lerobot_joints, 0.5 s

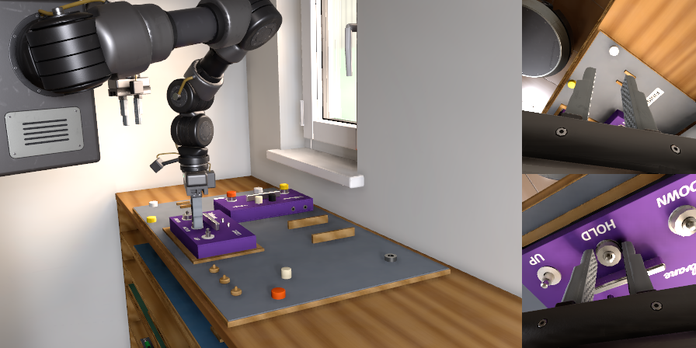R joints 102 -4 -128 111 -49 -1 -132, 400 -33 64, -1 0 -100, 45 89 0, 29. L joints 129 51 -126 118 -75 19 70, 451 374 263, 0 0 -100, 99 14 0, 30. Torso joints 755. Base. Camera -218 -1070 420, 60 77 -21, 78 -62 -4
{"right_j1.pos": 102.5, "right_j2.pos": -4.4, "right_j3.pos": -128.4, "right_j4.pos": 111.4, "right_j5.pos": -48.6, "right_j6.pos": -1.2, "right_j7.pos": -132.4, "right_grip.pos": 27, "left_j1.pos": 129.5, "left_j2.pos": 51.0, "left_j3.pos": -126.1, "left_j4.pos": 118.4, "left_j5.pos": -75.5, "left_j6.pos": 19.1, "left_j7.pos": 70.3, "left_grip.pos": 27, "t1.pos": 755.0, "forward.pos": 0.0, "left.pos": 0.0, "turn_left.pos": 0.0}

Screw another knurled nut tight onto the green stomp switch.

{"right_j1.pos": 103.7, "right_j2.pos": -5.7, "right_j3.pos": -130.2, "right_j4.pos": 111.3, "right_j5.pos": -46.5, "right_j6.pos": -0.5, "right_j7.pos": -155.6, "right_grip.pos": 27, "left_j1.pos": 129.5, "left_j2.pos": 51.0, "left_j3.pos": -126.1, "left_j4.pos": 118.4, "left_j5.pos": -75.5, "left_j6.pos": 19.1, "left_j7.pos": 70.3, "left_grip.pos": 27, "t1.pos": 754.9, "forward.pos": 0.0, "left.pos": 0.0, "turn_left.pos": 0.0}
